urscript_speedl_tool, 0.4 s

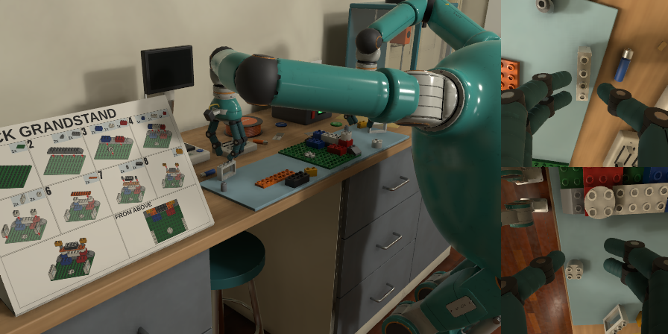R 334 391 1355, 0 100 0, -71 0 70, 39, tips 0 -29 145, 12 28 146, -12 27 147. L -65 414 1150, -1 100 1, -84 -1 55, 25, tips 0 22 146, 12 -21 147, -12 -21 147. Base. Camera 494, 0 37 93, 100 0 0

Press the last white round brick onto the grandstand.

speedl(in_tool([-0.140, -0.050, 0.065, 0.00, 0.01, 0.11]), a=5) # right
rq_move(177) # right
set_thumb([0.000, -0.001, 0.003]) # right
set_index([0.000, -0.004, 0.000]) # right
set_middle([0.000, 0.003, 0.000]) # right
speedl(in_tool([0.000, 0.000, 0.000, 0.00, 0.00, 0.00]), a=5) # left
rq_move(203) # left
set_thumb([0.000, 0.000, 0.000]) # left
set_index([0.000, 0.000, 0.000]) # left
set_middle([0.000, 0.000, 0.000]) # left
set_base([0.000, 0.000, 0.000])
